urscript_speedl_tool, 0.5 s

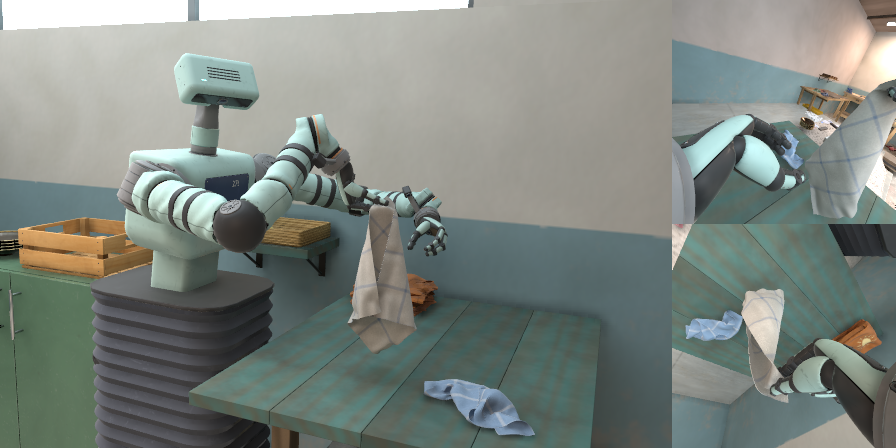R 98 168 1263, 90 28 -32, -9 86 50, 0, tips 11 33 106, 18 41 105, 3 43 107. L 201 282 1409, -57 48 -66, -76 0 65, 32, tips 13 -17 105, 18 -61 105, 3 -62 106. Base. Camera 1324, 0 16 99, 100 -3 0

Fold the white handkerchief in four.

speedl(in_tool([-0.005, 0.013, -0.007, 0.12, -0.18, -0.54]), a=5) # right
rq_move(255) # right
set_thumb([0.000, 0.000, 0.000]) # right
set_index([0.000, 0.000, 0.000]) # right
set_middle([0.000, 0.000, 0.000]) # right
speedl(in_tool([0.000, 0.000, 0.000, 0.00, 0.00, 0.00]), a=5) # left
rq_move(153) # left
set_thumb([0.000, 0.000, 0.000]) # left
set_index([0.000, 0.000, 0.000]) # left
set_middle([0.000, 0.000, 0.000]) # left
set_base([0.000, 0.000, 0.000])
